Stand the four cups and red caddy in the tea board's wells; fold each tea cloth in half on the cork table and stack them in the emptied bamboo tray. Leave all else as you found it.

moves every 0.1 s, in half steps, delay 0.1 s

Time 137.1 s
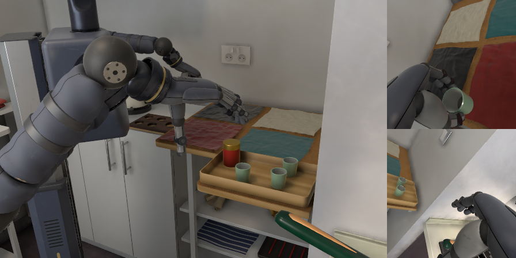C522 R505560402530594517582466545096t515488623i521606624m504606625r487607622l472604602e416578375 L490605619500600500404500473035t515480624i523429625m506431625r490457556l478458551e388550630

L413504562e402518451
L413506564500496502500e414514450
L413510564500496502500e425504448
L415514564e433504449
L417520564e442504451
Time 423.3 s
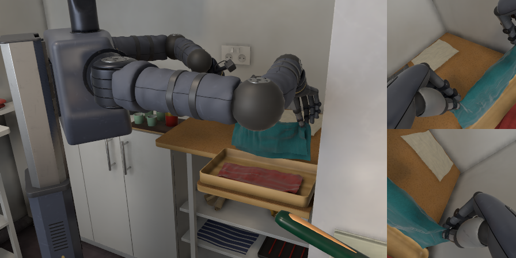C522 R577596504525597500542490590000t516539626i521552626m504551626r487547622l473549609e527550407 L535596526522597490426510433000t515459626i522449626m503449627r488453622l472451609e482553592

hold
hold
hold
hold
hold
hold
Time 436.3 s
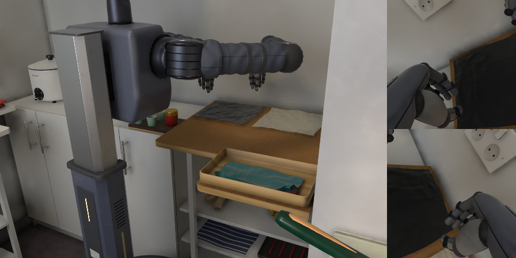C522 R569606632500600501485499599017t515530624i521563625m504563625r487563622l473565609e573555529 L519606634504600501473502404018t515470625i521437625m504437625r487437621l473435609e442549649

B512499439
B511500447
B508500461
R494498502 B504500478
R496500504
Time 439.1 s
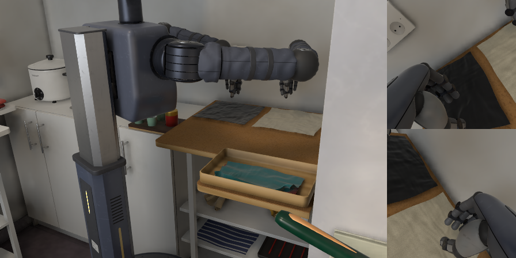C522 R590607612500600501503499600023t514522625i522560625m504560625r487561622l472563609e575556510 L541607622504600500457502410033t512491625i521443625m504443625r487442621l473441609e466549651

Rt499489499m500497500l501497500
Ri500497500
hold
hold
hold
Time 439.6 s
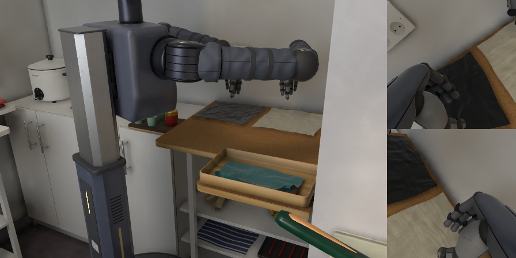C522 R590607612500600501503499600032t512509624i521556625m504557625r487557622l473559609e575556510 L541607622504600500457502410033t512491625i521443625m504443625r487442621l473441609e466549651

R508504498500502500500 L508502500500502500500t500499499
R516508495500504500500t500501500 L518506503500504500500
R526512491500508498500 L532514504500508500500
R539518490500512498500 L544518506500510500500
R547524486500514498500 L556522507500512500500
R553526485500514498500 L562524509500514500500
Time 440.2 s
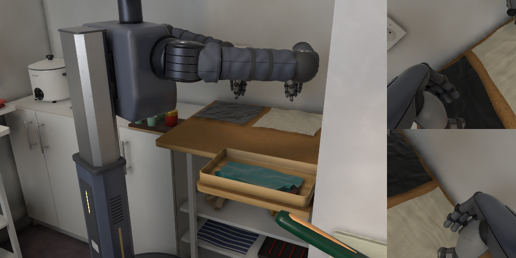C522 R597610610501600501510499600032t512510624i521556625m504557625r487557622l473559609e575557509 L549610623504600500451502413032t512490624i521443625m504443625r487442621l473441609e470551648

R557524485500516498500 L566526507500514500500
R555526487500516496500 L566526509500514498500e529508473
R551526487498518496500 L564528509500516498500e527510473
R545528488498518498500 L562528509500518498500
R540534492500514498500 L556536509500516498500
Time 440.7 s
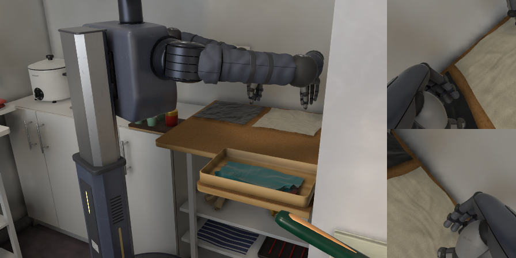C522 R611617606503600500525499597032t512510624i521556625m504557625r487557622l473559609e574560510 L566617626503600499440501420032t512490624i521443625m504443625r487442621l473441609e478555640

R538544494500510498500 L552544509500510498500
R532546496500506498500 L542546508500506500500
R522542497500504500500e493516520 L532542508500506500500
R514532499500504500500 L520532505500504498500
R508520500500504498500 L512522503500502498500
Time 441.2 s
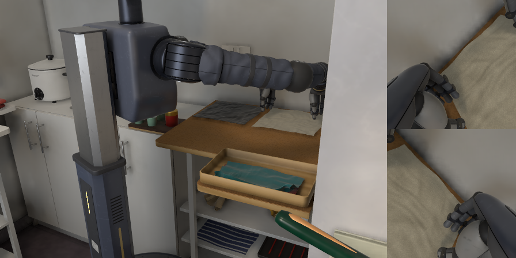C522 R620629605503600500532499595032t512510624i521556625m504557625r487557622l473559609e572565515 L578628628503600499433501426032t512490624i521443625m504443625r487442621l473441609e483562632

R504510500 L506510502
hold
L500500500
hold
hold
hold
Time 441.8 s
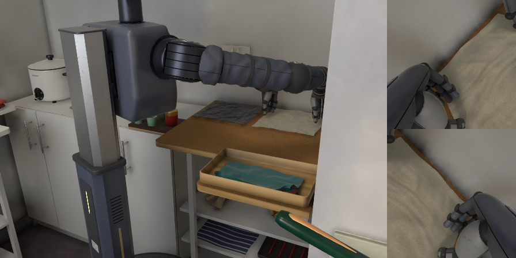C522 R621631605504600500533499594032t512510624i521556625m504557625r487557622l473559609e572566516 L579631629503600499433501426032t512490624i521443625m504443625r487442621l473441609e484564631

R500504500 L500502500
R500510500 L500508500
R500516500 L500510500498500502500
R500516500500500502500 L500508500
R498512500 L500504498
R498508500 L500502498
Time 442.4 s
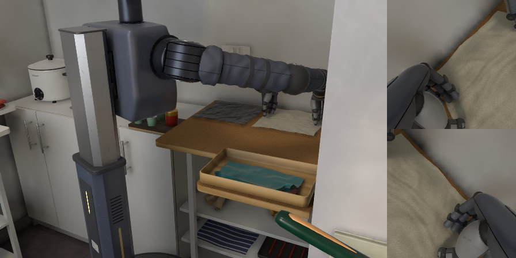C522 R621634605503600500533499594032t512510624i521556625m504557625r487557622l473559609e571568517 L579633629503600498433500426032t512490624i521443625m504443625r487442621l473441609e484565631

R500506500 L500502500
R500508500 L500504500
R500508500i500501500
R500510498 L500502500
R500512498498500500500 L500504500
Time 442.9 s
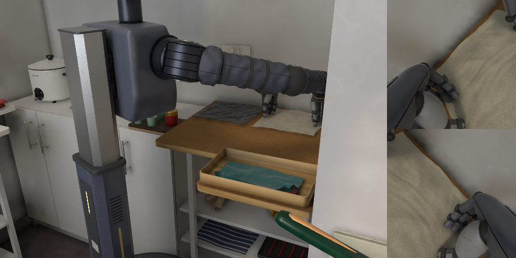C522 R621635605503600500533499594032t512509624i521556625m504557625r487557622l473559609e571569518 L579633629503600498433500426032t512490624i521443625m504443625r487442621l473441609e484565630

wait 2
L502500502
hold
L502502502
L502508500498500502500
L502512500
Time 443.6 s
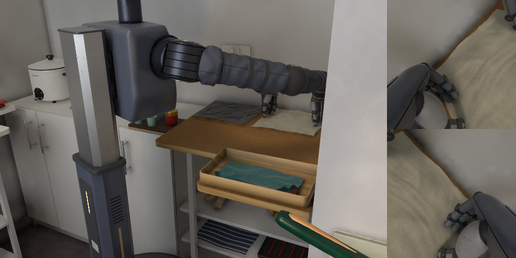C522 R621635605504600500533499594032t512509624i521556625m504557625r487557622l473559609e571569518 L579634629503600498433500426032t512490624i521443625m504443625r487442621l473441609e484566630

L502512500
L502510498
hold
hold
L500510498
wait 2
